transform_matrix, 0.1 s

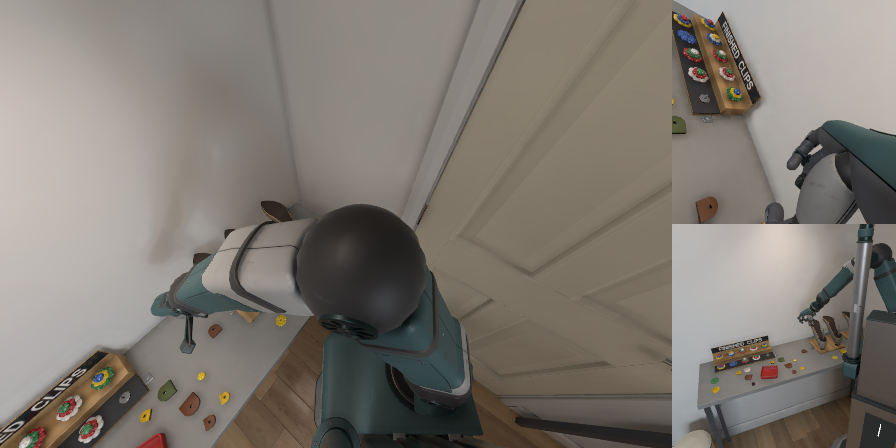R 178 549 215, 12 5 -99, 9 99 6, 26, tips 16 18 107, 16 76 108, 7 43 74. Base. Camera 14 174 802, 61 1 -79, 1 -100 0
matrix: -0.989 0.088 0.120 0.178 0.094 0.994 0.046 0.549 -0.115 0.057 -0.992 0.215; gripper: 0.026; thumb: 0.016 0.018 0.107; index: 0.016 0.076 0.108; middle: 0.007 0.043 0.074
base: 0.000 0.000 0.000

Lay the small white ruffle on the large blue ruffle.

matrix: -0.989 0.088 0.119 0.179 0.094 0.994 0.046 0.549 -0.114 0.057 -0.992 0.215; gripper: 0.027; middle: 0.006 0.043 0.073
base: 0.003 0.000 -0.044
